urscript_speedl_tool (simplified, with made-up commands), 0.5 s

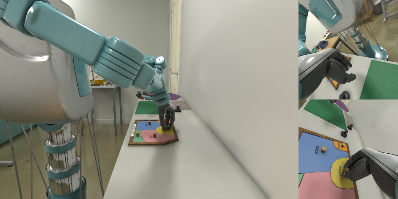R 71 291 726, -5 100 -5, 63 7 77, 9, tips 15 35 124, 22 59 125, 4 58 125. L -2 210 986, 0 100 0, 55 0 83, 24, tips 15 -28 125, 21 -66 126, 4 -66 126. Base. Camera 319, 0 22 98, 100 1 0

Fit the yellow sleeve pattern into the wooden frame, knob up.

right: speedl(in_tool([0.000, 0.000, -0.003, 0.00, 0.00, 0.00]), a=5)
right: rq_move(192)
right: set_thumb([0.000, -0.014, 0.000])
right: set_index([0.000, 0.012, 0.000])
right: set_middle([0.000, 0.016, 0.000])
left: speedl(in_tool([0.000, 0.000, 0.000, 0.00, 0.00, 0.00]), a=5)
left: rq_move(191)
left: set_thumb([0.000, 0.000, 0.000])
left: set_index([0.000, 0.000, 0.000])
left: set_middle([0.000, 0.000, 0.000])
set_base([0.000, 0.000, 0.000])
